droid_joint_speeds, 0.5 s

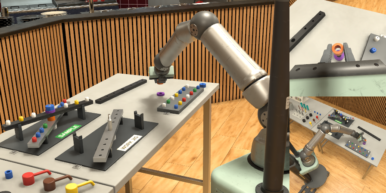R joints -7 45 -15 84 -68 17 -85, 787 -122 875, 66 -43 -61, -55 -84 0, 29. Torso joints 408. Base. Camera -646 965 1422, 78 -54 -33, -58 -81 -4

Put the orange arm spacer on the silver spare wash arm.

[-0.47, -0.29, -0.09, 0.44, -0.18, 0.25, 0.45, 0.99, 0.001, 0.000, 0.000, 0.000]
